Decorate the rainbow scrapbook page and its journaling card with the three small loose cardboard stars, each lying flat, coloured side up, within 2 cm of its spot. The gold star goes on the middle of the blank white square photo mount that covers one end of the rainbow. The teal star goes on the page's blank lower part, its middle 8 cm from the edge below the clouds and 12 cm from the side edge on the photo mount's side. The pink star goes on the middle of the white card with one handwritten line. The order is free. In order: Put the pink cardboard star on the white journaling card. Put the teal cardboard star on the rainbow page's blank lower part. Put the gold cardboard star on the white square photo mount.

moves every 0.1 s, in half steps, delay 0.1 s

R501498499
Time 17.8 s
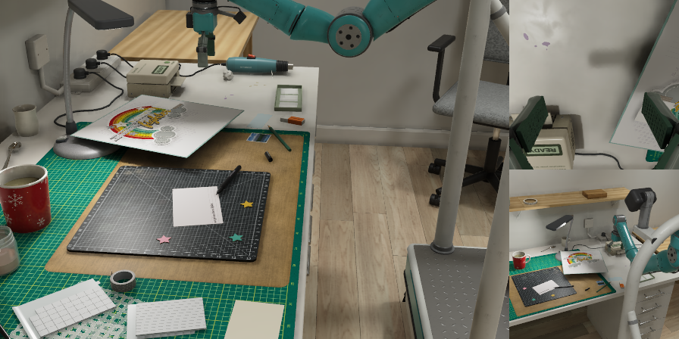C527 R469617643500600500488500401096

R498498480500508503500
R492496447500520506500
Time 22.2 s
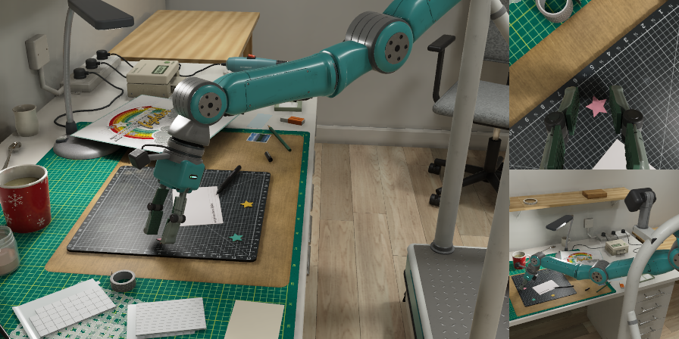C527 R459642473470590467426500568033

hold
hold
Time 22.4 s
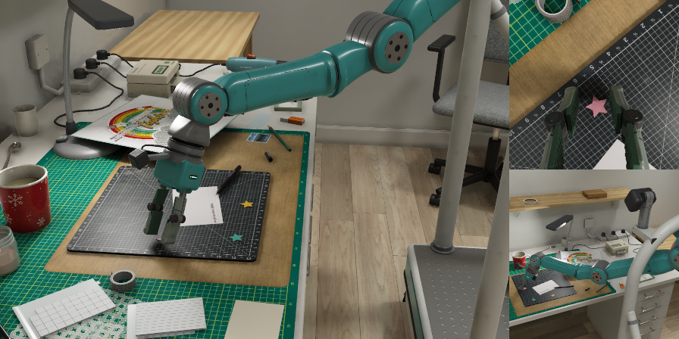C527 R459642473470590468427500568033

R504498504
R504500507
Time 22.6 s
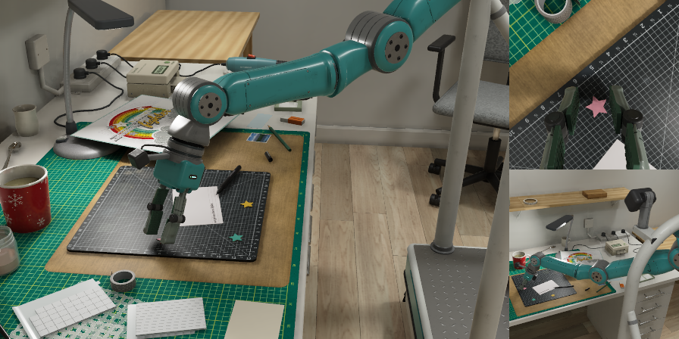C527 R459642473470590468427500568033

R503502509
R501502504
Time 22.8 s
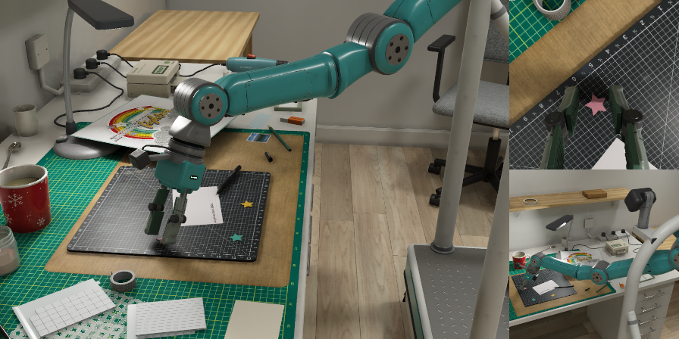C527 R459643473470590468427500568033

R501502501
R503504500
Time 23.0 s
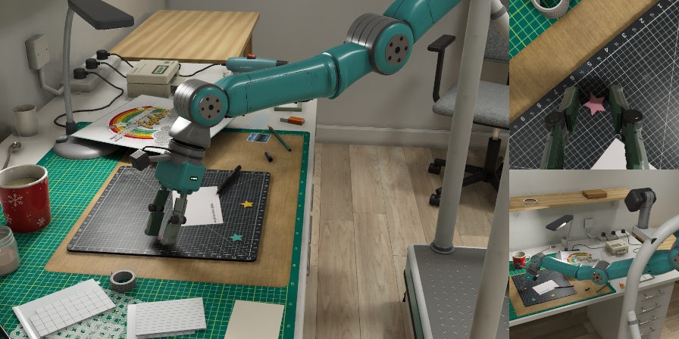C527 R459644474470590468427500568033

hold
R501502501
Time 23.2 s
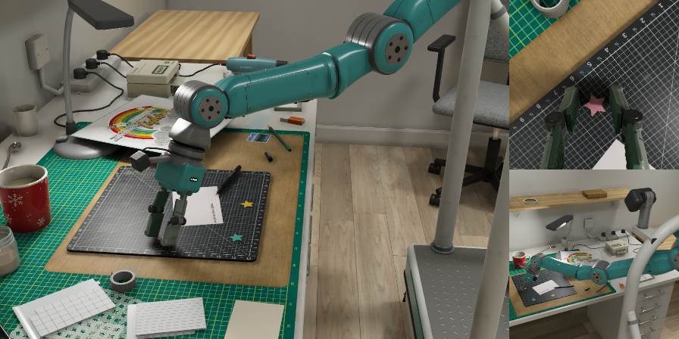C527 R459644474470590468427500568033

hold
hold
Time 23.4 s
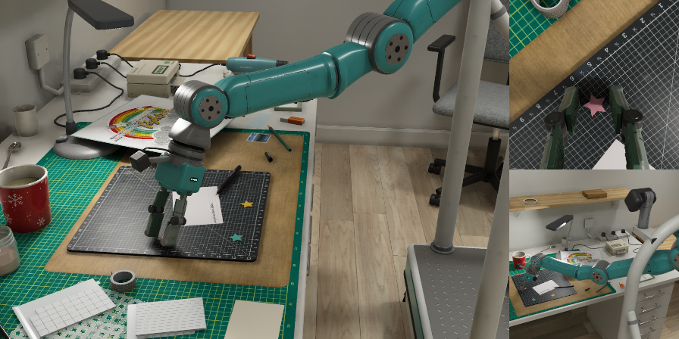C527 R459644474470590468427500568033

R504498502
R504494502
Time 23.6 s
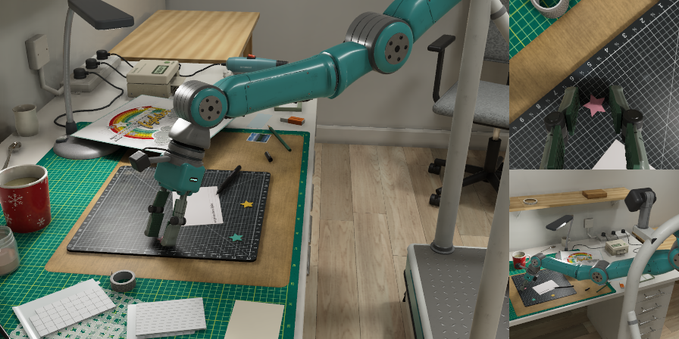C527 R459644474470590468427500568033

hold
hold
